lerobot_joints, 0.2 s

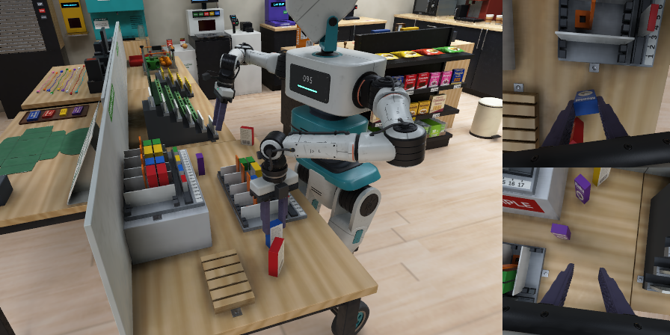R joints 103 89 -95 142 -97 89 -114, 335 -341 163, 25 -6 -97, -24 -97 0, 50. L joints 87 51 -95 104 86 -83 -38, 453 240 70, 0 0 -100, -100 2 0, 43. Torso joints 397. Base. Camera 912 887 706, -45 -75 -49, -85 53 -3
{"right_j1.pos": 102.7, "right_j2.pos": 89.3, "right_j3.pos": -94.5, "right_j4.pos": 141.7, "right_j5.pos": -97.1, "right_j6.pos": 88.9, "right_j7.pos": -113.8, "right_grip.pos": 39, "left_j1.pos": 86.6, "left_j2.pos": 50.6, "left_j3.pos": -95.2, "left_j4.pos": 104.0, "left_j5.pos": 86.1, "left_j6.pos": -83.0, "left_j7.pos": -37.6, "left_grip.pos": 34, "t1.pos": 396.7, "forward.pos": 0.0, "left.pos": 0.0, "turn_left.pos": 0.0}

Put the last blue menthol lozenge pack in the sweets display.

{"right_j1.pos": 102.7, "right_j2.pos": 89.3, "right_j3.pos": -94.5, "right_j4.pos": 141.7, "right_j5.pos": -97.1, "right_j6.pos": 88.9, "right_j7.pos": -113.9, "right_grip.pos": 39, "left_j1.pos": 87.0, "left_j2.pos": 50.7, "left_j3.pos": -94.9, "left_j4.pos": 104.3, "left_j5.pos": 86.5, "left_j6.pos": -83.5, "left_j7.pos": -37.9, "left_grip.pos": 31, "t1.pos": 396.8, "forward.pos": -0.2, "left.pos": 0.0, "turn_left.pos": 0.0}
